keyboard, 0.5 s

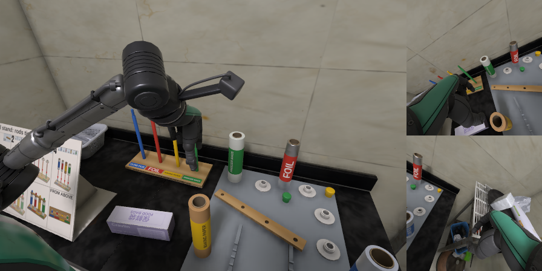R 436 260 75, 0 100 0, 60 0 80, 11, tips 14 28 124, 15 65 125, 7 44 74, -10 41 66, -22 39 60. L -26 259 337, 9 100 -2, -13 -1 -99, 36, tips 15 -12 125, 15 -83 126, 6 -44 75, -10 -41 66, -21 -39 59. Base. Head 29 28. Camera 1361, -2 54 84, 100 4 0

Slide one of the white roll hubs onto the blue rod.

L> d79 f15 q18 l8 x9 index 0 5 0 middle 0 1 0 ring 0 0 -1
